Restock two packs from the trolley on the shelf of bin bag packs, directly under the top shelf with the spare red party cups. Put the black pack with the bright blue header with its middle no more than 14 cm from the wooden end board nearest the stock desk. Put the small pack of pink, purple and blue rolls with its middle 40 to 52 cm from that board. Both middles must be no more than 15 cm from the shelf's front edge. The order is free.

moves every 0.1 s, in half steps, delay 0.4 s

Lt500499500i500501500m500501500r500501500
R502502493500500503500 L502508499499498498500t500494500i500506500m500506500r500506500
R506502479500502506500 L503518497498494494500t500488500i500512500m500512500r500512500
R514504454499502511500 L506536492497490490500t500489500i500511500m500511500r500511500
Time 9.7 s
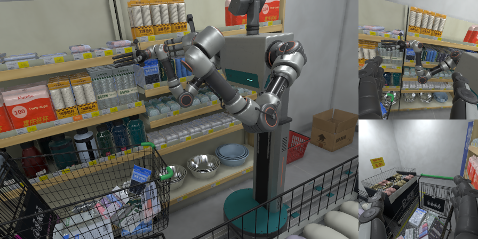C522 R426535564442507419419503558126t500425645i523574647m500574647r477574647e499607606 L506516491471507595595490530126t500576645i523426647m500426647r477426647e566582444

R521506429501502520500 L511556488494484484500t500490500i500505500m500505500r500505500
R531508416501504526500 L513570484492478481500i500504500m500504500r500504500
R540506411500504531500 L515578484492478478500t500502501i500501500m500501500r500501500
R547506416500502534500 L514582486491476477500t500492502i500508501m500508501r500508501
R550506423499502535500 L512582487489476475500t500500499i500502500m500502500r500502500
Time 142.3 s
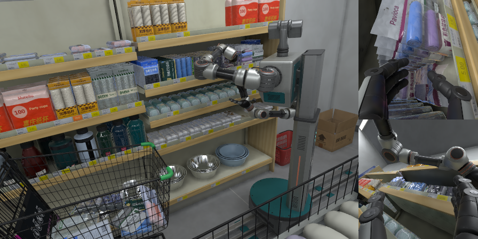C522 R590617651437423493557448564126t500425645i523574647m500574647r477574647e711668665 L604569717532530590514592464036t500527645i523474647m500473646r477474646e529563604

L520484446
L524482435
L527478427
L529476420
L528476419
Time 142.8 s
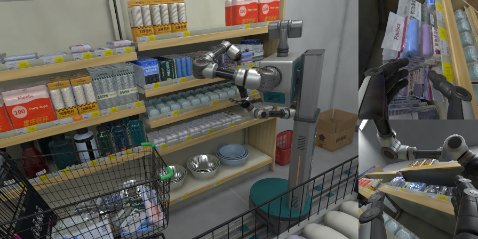C522 R590617651437423493557448564126t500425645i523574647m500574647r477574647e711668665 L609565704532530590514592464037t500528645i523474647m500473646r477474646e528560599

L527476424
L524480432e501462470
L517486452e502470477
L511490470
L504496486
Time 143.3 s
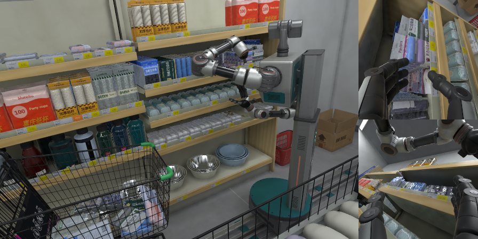C522 R590617651437423493557448564126t500425645i523574647m500574647r477574647e711668665 L616560685531530590514592464037t500528645i523474647m500473646r477474646e526552591

L502498496
hold
L501500502
hold
hold
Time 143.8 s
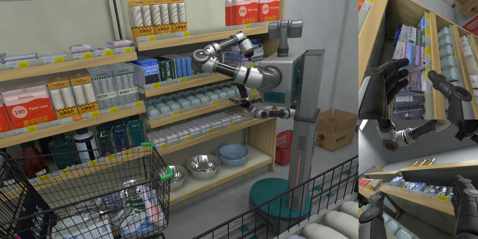C522 R590617651437423493557448564126t500425645i523574647m500574647r477574647e711668665 L620557675531530590514592464037t500528645i523474647m500473646r477474646e526548588

hold
hold
hold
hold
hold
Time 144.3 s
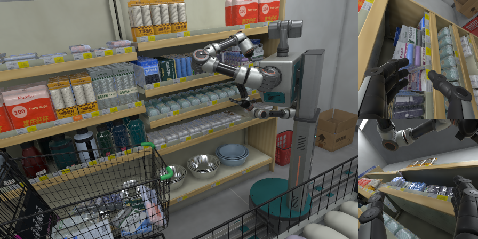C522 R590617651437423494557448564126t500425645i523574647m500574647r477574647e711668664 L620557675532530590514592464037t500528645i523474647m500473646r477474646e526548588

hold
hold
hold
hold
hold
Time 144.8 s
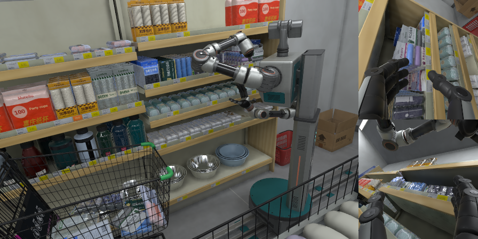C522 R590617651437423493557448564126t500425645i523574647m500574647r477574647e711668664 L620557675532530590514592464037t500528645i523474647m500473646r477474646e526548588

done
